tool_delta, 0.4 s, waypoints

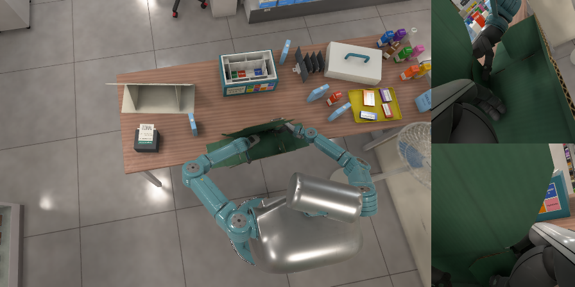R 304 1463 538, -88 43 -20, -26 -7 96, 4, tips 15 38 122, 21 56 124, 5 58 124. L 202 1481 445, 0 100 0, -74 0 -68, 69, tips 15 -4 125, 21 -88 125, 4 -86 125. Base. Camera 2278, 0 96 30, 100 0 0

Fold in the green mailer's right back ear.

R498492496495500502496t500502500i500498500m500496499 L502499502500500506499t500498500i500500500m500498500
